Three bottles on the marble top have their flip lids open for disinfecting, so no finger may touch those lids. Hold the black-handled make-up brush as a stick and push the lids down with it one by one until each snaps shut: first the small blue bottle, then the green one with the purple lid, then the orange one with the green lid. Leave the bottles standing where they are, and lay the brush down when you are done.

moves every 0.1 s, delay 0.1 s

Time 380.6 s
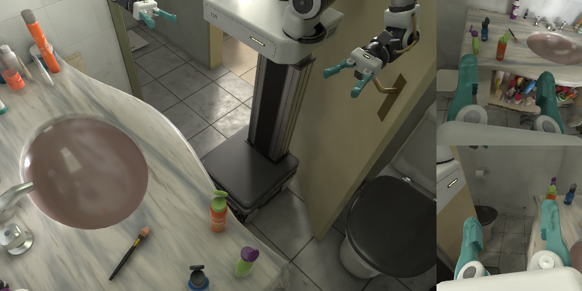C552 R462628466574507433436476427072e451569550 L572625394421529446445504583072e584540445

hold
L498500496500500499500
L494500489500499498500
L486500477500498496500
R500499501 L478501463501497493500
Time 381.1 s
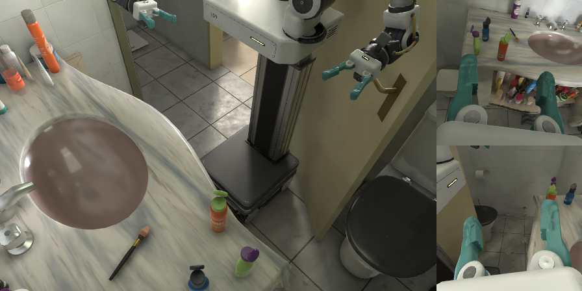C552 R462628465573507433436476427072e451569549 L571625391422530445444505583072e583540445

L471501454501496492500
L467501450500494492500
L464501450500493492500
L461501451501493493500
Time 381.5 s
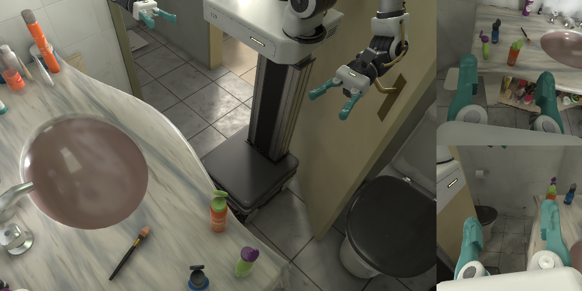C552 R462628466573507433436476427072e451569550 L559626373428538442441510580072e578540442

L458501453501493494500
L456501455501492495500
L454501457501492495500
L452500459501492496500e491507480
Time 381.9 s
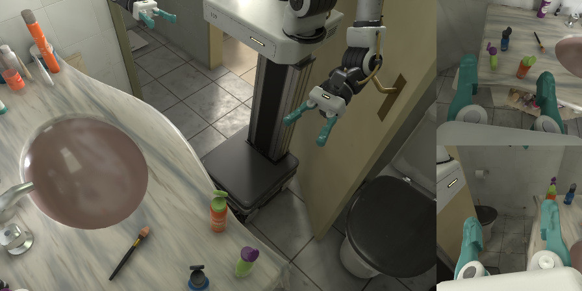C552 R462628466573507433436476427072e451569550 L542627355437545437435514575072e574541436

L450500463501492496500e490509479
L448500466502492497500e482510478
L446500470503492498500e469510480
R501499501 L444500472503492498500e458511483
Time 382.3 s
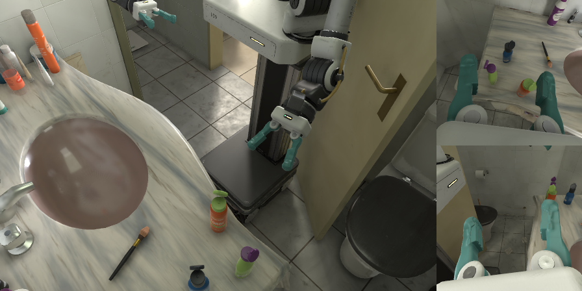C552 R462628465573507432436476427072e451569550 L522627340445549432429515568072e570545428

L443500476503492498500e452512487
L442500479504492499500e448514491
L441500483505492499500e447517496
L441500486505493499500e448520499
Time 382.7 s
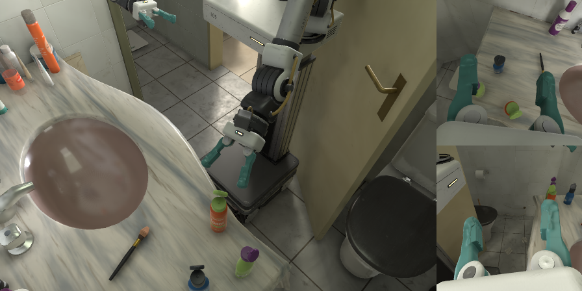C552 R461628465573507432436476427072e451569550 L500628330453554430422512562072e553549422

L438500491506493500500
L437499494507493500500
L438500498507493500500
L439501502508494499500
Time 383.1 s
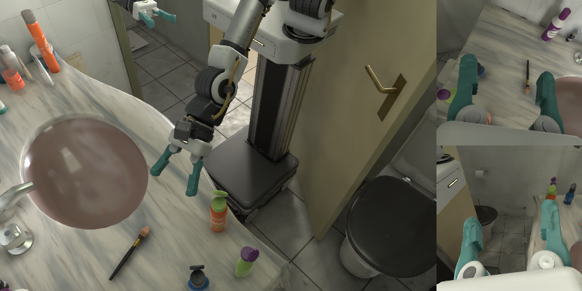C552 R461628466573507433436476427072e451569550 L476629327460561432417507556072e536558420

L439501507508494500500
L442501511508495500500
L452501512507497500500
L467500510505499500500
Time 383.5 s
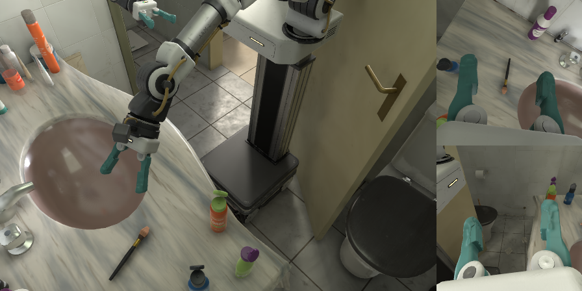C552 R461628466573507433436476427072e451569550 L453630330465569436413502550072e524570418

L482499506503500501500
L494499503
hold
hold
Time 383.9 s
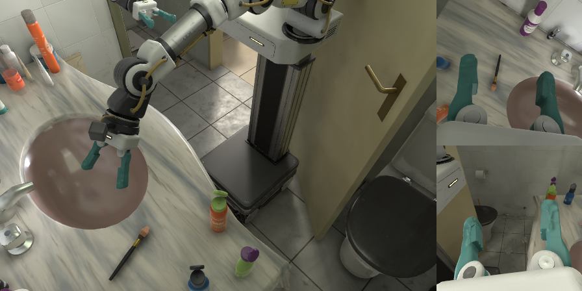C552 R461628466573507433436476427072e451569550 L446630332465571439413500550072e520578417

hold
hold
hold
hold
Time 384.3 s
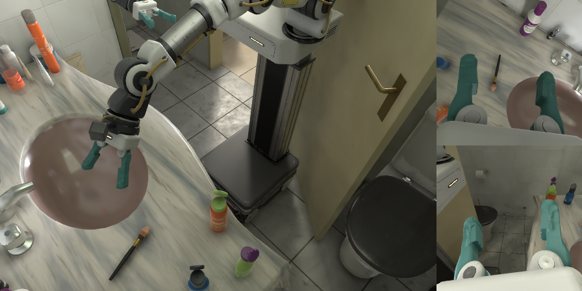C552 R461628466573507433436476427072e451569550 L446630332465571439413500550072e520578417

L503498501
hold
hold
hold
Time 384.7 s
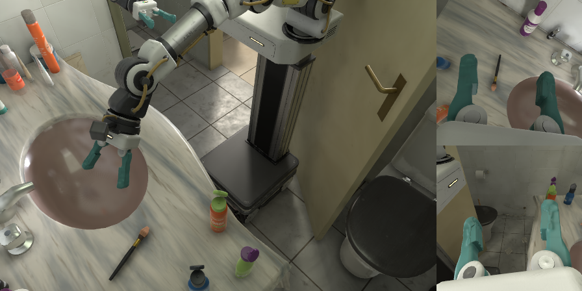C552 R461628466574507433436476427072e451569550 L446630332465571439413500550072e520578417

L501499500
R502502500 L501502500
R502506500e499508499 L502506500e501510498
R501511500e500513499 L502511501e501515498
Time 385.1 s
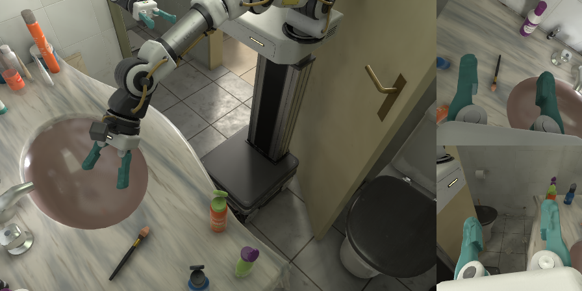C552 R462629466573507433436476427072e451569550 L446631331465571439413500550072e520578417

R501515501e500518500 L502516501e501520498
R501519501e499521500 L501519501e500522499
R502524500e498525499 L502524501e499525499
R501529500e497528498 L502528501e498528499
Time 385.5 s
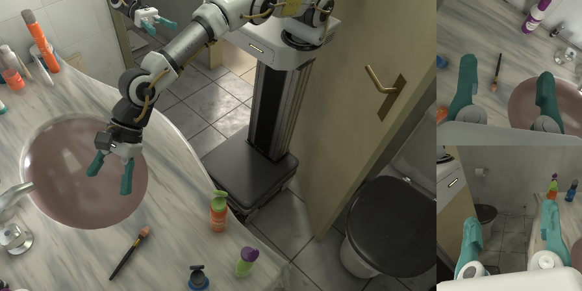C552 R461635466573507433436476427072e451575550 L446638332465571439413500550072e520584417

R501529500e497528498 L501528501e498529499
R501525500e498526499 L501525500e499527499
R502522500e499523500 L501522500e499525499
R502520501e500522500 L502520501e500523499
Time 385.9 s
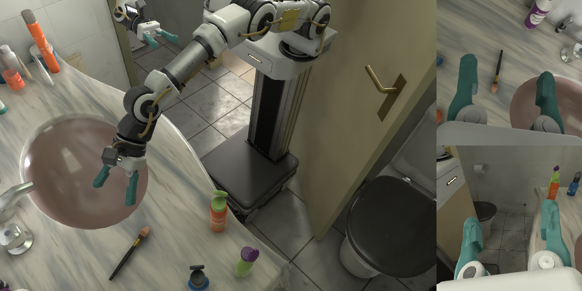C552 R461646465573507432436476427072e450586549 L446649331465571439413500550072e520594417

R502521501e500523499 L502520501e500524500
R501522501e500524499 L502521501e500525500
R501523500e499525499 L501524501e499527499
R501522500e499524499 L501523500e499526499
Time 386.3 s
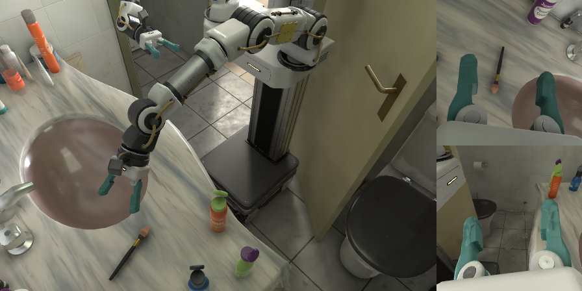C552 R462655466573507433436476427072e450594550 L446657332465571439413500550072e520603417

R501521500e499522499 L501521500e499525499
R502521500e500522499 L502520501e500524500
R502522500e500524500 L502522501e500525500
R501521500e500524500 L502521501e500525499
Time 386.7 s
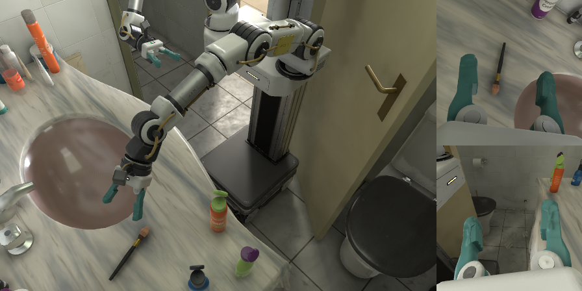C552 R462664465574507433436476427072e450603549 L446666332465571439413500550072e520612417

R501523501e499525500 L501522500e499526499
R501522501e499523499 L501521500e499525499
R501521501e499522499 L501521501e499524499
R501521500e499522499 L502521501e500524499
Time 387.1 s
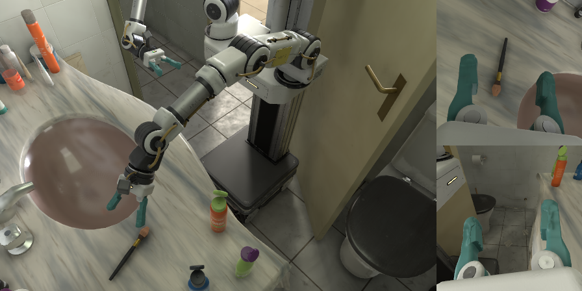C552 R462673466573507433436476427072e450612550 L446675331465571439413500550072e520621417

R501521500e499523499 L502521501e500524499
R502522500e499524499 L502522501e499525500
R501522500e499524500 L501522501e499526500
R501522500e500524500 L501522500e499526499
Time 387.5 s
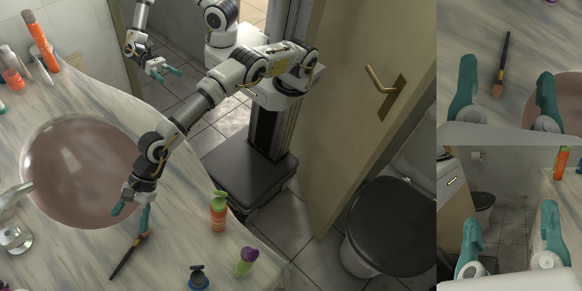C552 R462682466574507433436476427072e450621549 L446684332465571439413500550072e520629417

R501522500e500523499 L501522500e500526499
R501522501e500524499 L502523500e500526499
R501523501e500524500 L502523501e500526500
R501521500e501524500 L501521501e500526500
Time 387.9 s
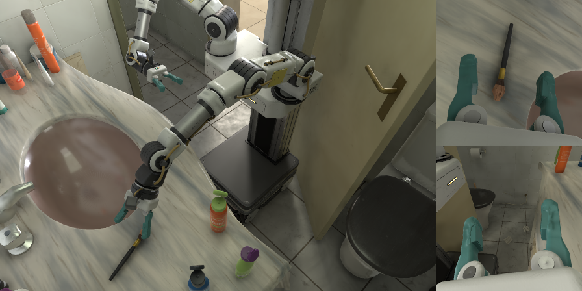C552 R462691466574507433436476427072e451630549 L446693331465571439413500550072e520639417

R501518500e502521500 L501517501e500524500
R501513500e501515500 L501512500e500519499
R501508501e500510500 L502508500e500512499
hold
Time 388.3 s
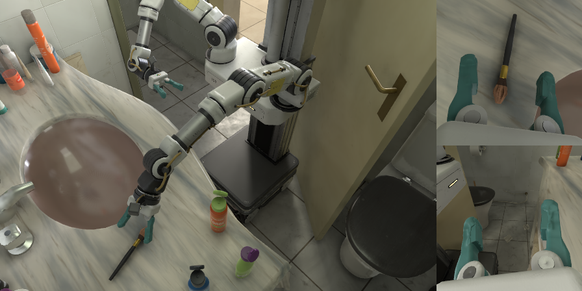C552 R462697466574507433436476427072e451638550 L446699331465571439413500550072e520647417

L501501501
hold
R501500500
hold
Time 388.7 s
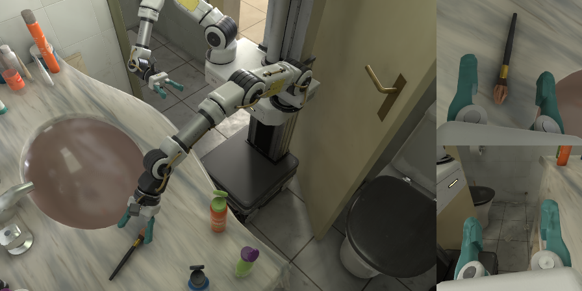C552 R462698466574507433436476427072e451639550 L446700332465571439413500550072e520648417

L502500501500500500471
L501503499
L500507497
L498514495
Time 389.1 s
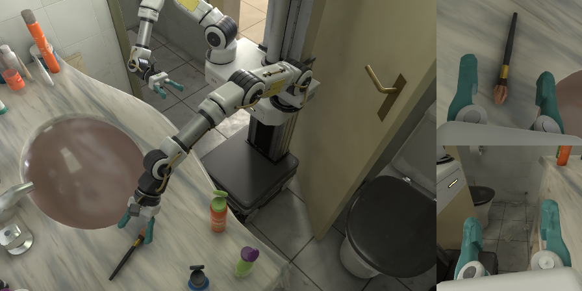C552 R462698466574507433436476427072e451639550 L446701331465571439413500550072e520648417

L497519494
L498521495
L499519497
L500514499
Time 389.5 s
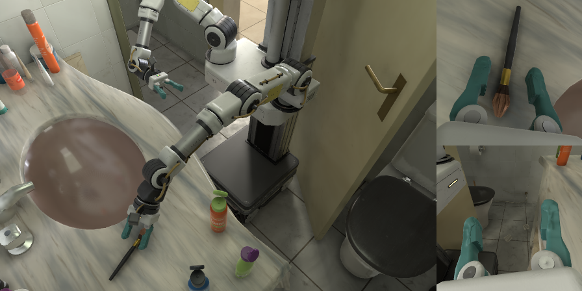C552 R462698466573507433436476427072e451639550 L444708329465571439413500550043e519656415

L501511501
L502506501
hold
hold
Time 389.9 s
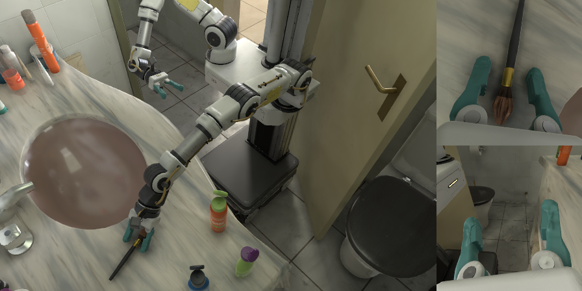C552 R462698466573507433436476427072e451639550 L444712329465571439413500550043e518658414

L501499501500500500460
L501499501500500500460
L501499501500500500460
hold
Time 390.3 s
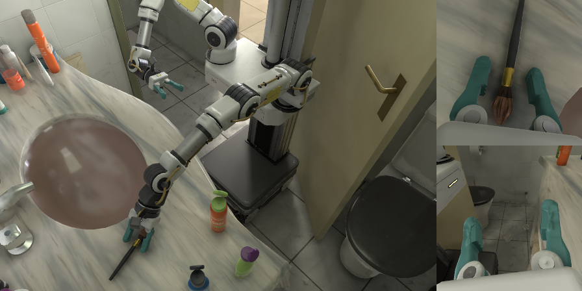C552 R462698466573507433436476427072e451639550 L444712329465571439413500550039e518658414

L501499501500500501471
hold
hold
hold
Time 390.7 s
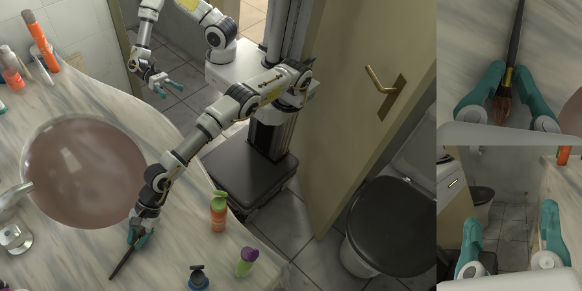C552 R462698466573507433436476427072e451639550 L444712329464571439413500550011e518658414

hold
hold
hold
hold
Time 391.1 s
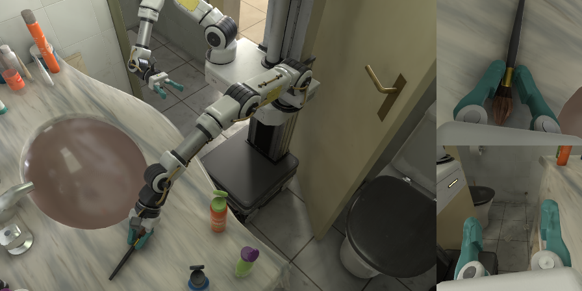C552 R462698466573507433436476427072e451639550 L444712329465571439413500550011e518658414

R501496500e499497499 L501496500e499500499
R501490500e499492499 L501490500e499494499
R501483500e499485499 L502483501e500487499
R501478501e500480500 L502477501e500482500
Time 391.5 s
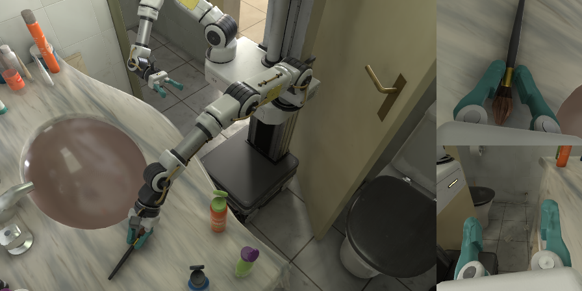C552 R462696465574507433436476427072e451637550 L444710329465571439413500550011e518657414

R501473501e502476500 L502472501e500479500
R501473500e501476500 L501473501e500479500
R501476500e500478499 L501476501e500480499
R502478500e499479499 L501478500e499481499
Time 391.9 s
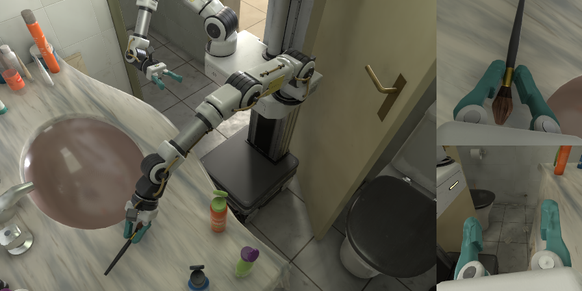C552 R462686466573507432436476427072e452628550 L444700329465571439413500550011e518648414

R501477500e499478499 L501476500e499480500
R501477500e498479500 L502477501e499480500
R501477501e499479500 L502476501e500480499
R501478501e499480500 L502478501e500481499
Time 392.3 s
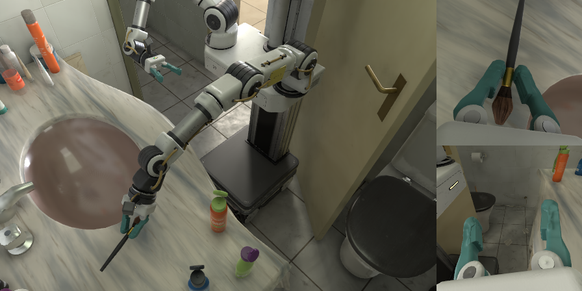C552 R461677465573507433436476427072e452620550 L444692329465571439413500550011e518640414

R501479500e499480499 L501478501e500482499
R501480500e498481499 L501480501e499483500
R502479500e499480499 L501478501e499482500
R502479501e499480500 L502479501e499482499
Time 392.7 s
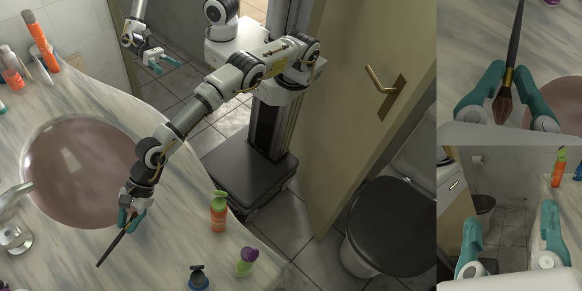C552 R461669465573507433436476427072e452612550 L444684329465571439413500550011e518632414

R501479501e499480500 L502478501e500482499
R501479500e498481499 L502479500e500483499
R501477500e499479499 L501477500e499482499
R501478500e498479499 L502479501e499481500
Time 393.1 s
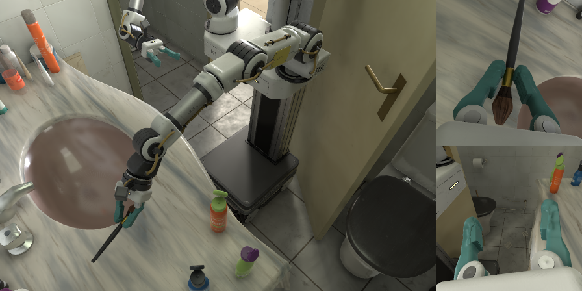C552 R462661466574507433436476427072e452604550 L444676329465571439413500550011e518623414

R501478501e498479500 L501478501e499480500
R501482501e496482499 L501481501e499482499
R501487500e496487499 L501487501e499488499
R501494500 L502494501
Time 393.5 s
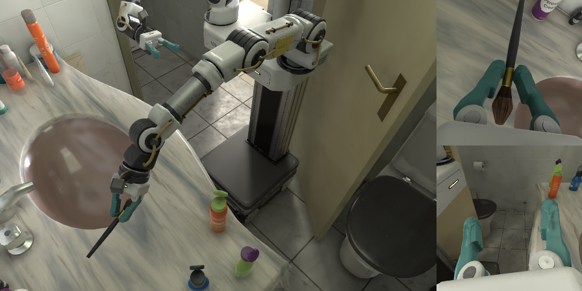C552 R462654466574507433436476427072e452595550 L444668329465571439413500550011e518615414

hold
hold
hold
hold
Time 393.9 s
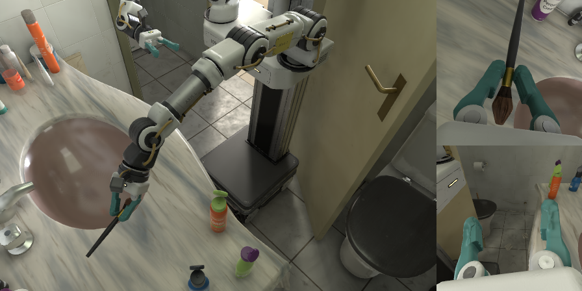C552 R461653466574507433436476427072e451594550 L444667329464571439413500550011e518613414

L502496501501497502500
L502493500503493506500
L503488500507486511500
L506484499510480516500
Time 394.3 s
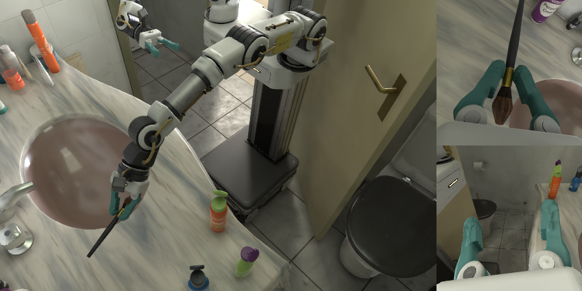C552 R461653466574507433436476427072e451594550 L444666329465571439411494544011e518613414

L508480497512474521500
L511479496514471525500
L513480494515469526500
L516481493515468526500
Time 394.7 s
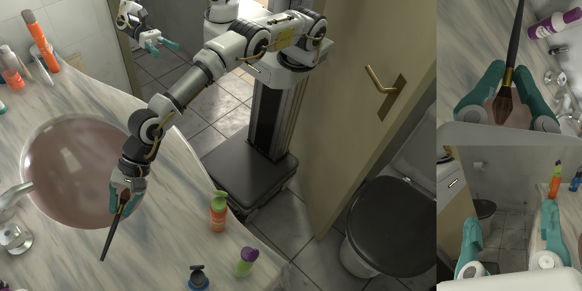C552 R461653466574507433436476427072e451594550 L447659327466571439408462508011e519609415

L518482491515468526500
L521483491515468526500
L523485489514468526500
L524486489514468526500
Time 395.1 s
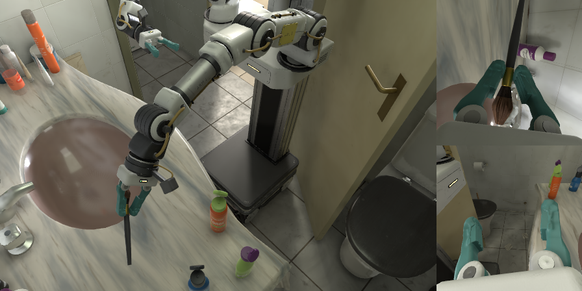C552 R461653466574507433436476427072e451594550 L454653324467572439433437462011e521605415

L525488488514468526500
L526489487514468526500
L527491486514468526500
L528492486514468526500
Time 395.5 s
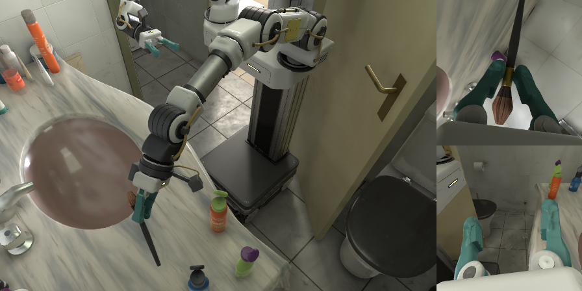C552 R461653466574507433436476427072e451594550 L463649319468572439481432429011e525601414

L528494486514468526500
L529495486514467526500
L528497486513467526500
L527497487513467526500
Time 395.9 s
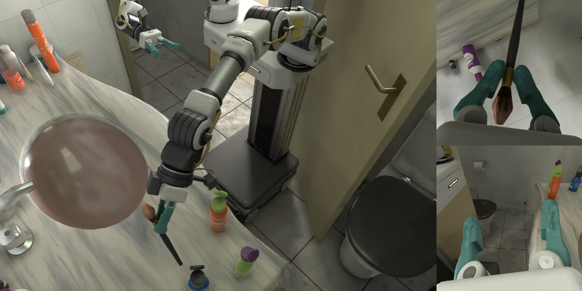C552 R462653466573507433436476427072e451594550 L473647313470573439535449421011e528599412

L527499487513467527500
L526500488513469525500
L524502488511472522500
L521502490509477518500
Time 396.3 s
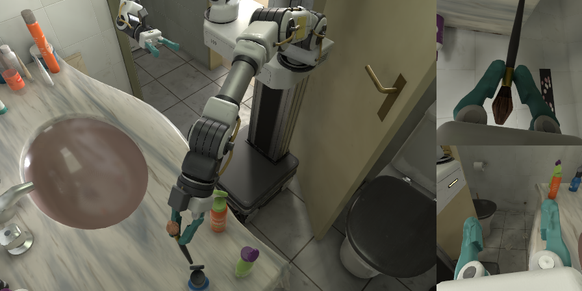C552 R462653466573507433436476427072e451594550 L483647307471574439578482441011e531599410

L517502492506484513500
L512502495503491508500
L506501498
hold
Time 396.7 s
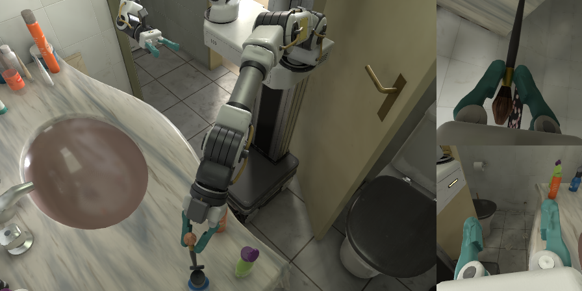C552 R462653465573507433436476427072e451594550 L489648304471574439590500457011e534600408

L501498501500500500500
hold
hold
L502506502
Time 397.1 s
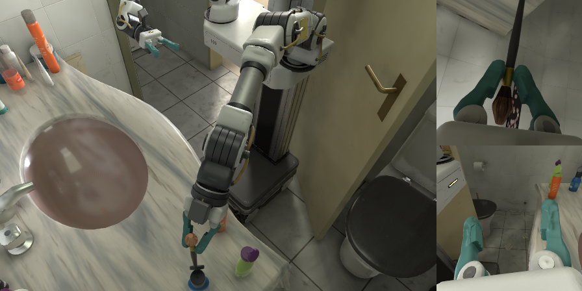C552 R462653465573507433436476427072e451594550 L489648304471574439590500457011e534600408

L503511503501500500500
L502511502
L502506501
L502503497
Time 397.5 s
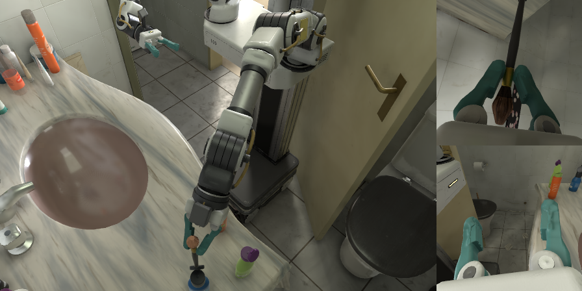C552 R462653465573507433436476427072e451594550 L490651304471574440590500457011e534600408

L502503494
L502504491
R501499500 L502506491
L502506492
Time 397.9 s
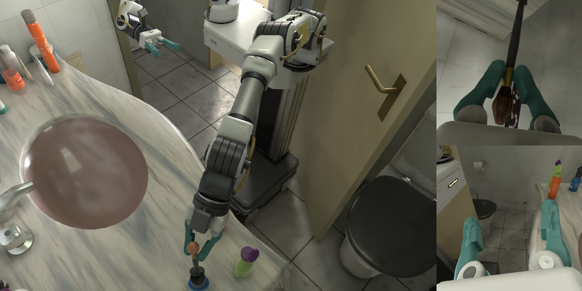C552 R462653466573507433436476427072e451594550 L490653302471575440590500457011e534604406

L502506494
L501499498
L501493502
L500493505
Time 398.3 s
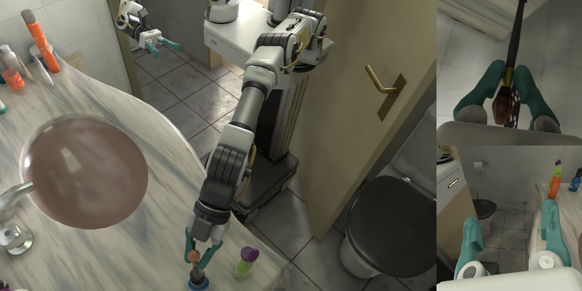C552 R462653465573507433436476427072e451594550 L490654299471574440590500457011e535609403

L500500506
L500507502
L501513499
L502514497
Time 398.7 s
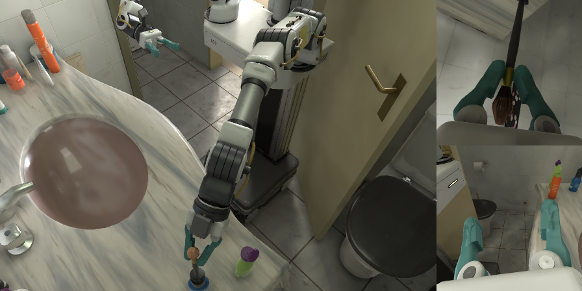C552 R462653466573507433436476427072e451594550 L490655300471574440590500457011e534607404

L502510498
L502507500
hold
hold
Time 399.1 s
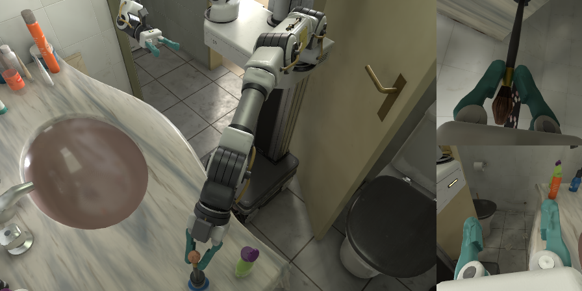C552 R462653466573507433436475427072e451594550 L490657299471573439590500457011e535610403

hold
hold
L501508500
L501509500
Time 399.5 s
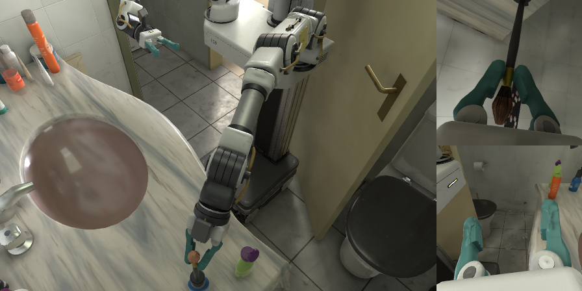C552 R462653466573507433436476427072e451594550 L490657299471573439590500457011e534610403

hold
hold
L502510500
L502511500
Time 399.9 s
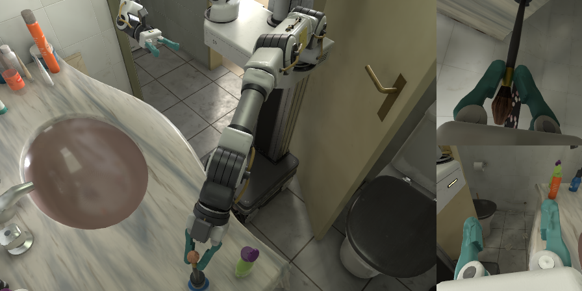C552 R462653466573507433436476427072e451594549 L490657299471573439590500457011e534611403

hold
hold
hold
L504503501502499499500
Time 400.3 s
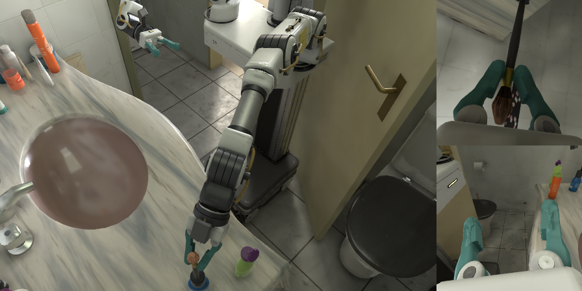C552 R462653466573507433436476427072e451594549 L490658299471573438590500457011e534611403

L506495502502498499500
L511482504501497499500
L518469507500497500500
L527465512500496500500
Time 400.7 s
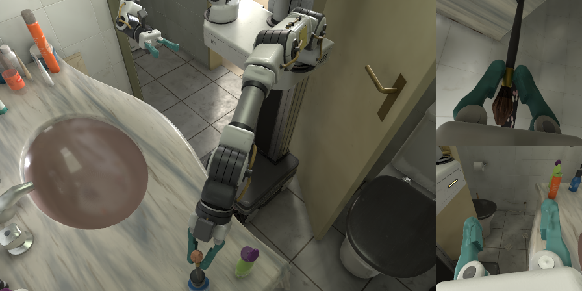C552 R461653465574507433436476427072e451594550 L492655299473574439591500459011e534608404

L534471516500496500500
L538481517500496500500
L541488517501496500500
L542495517501495500500
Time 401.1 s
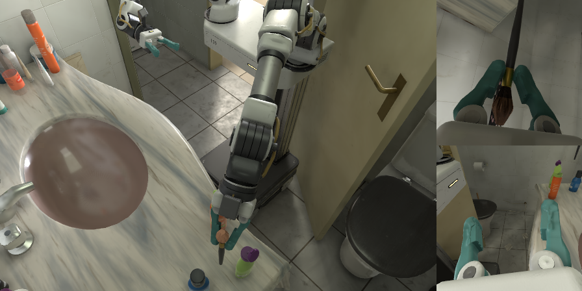C552 R462653466574507433436476427072e451594550 L505645305476574437593500464011e539591411

L541498517501495500500e512476516
L533501515
L523501510500498499500
L512502505
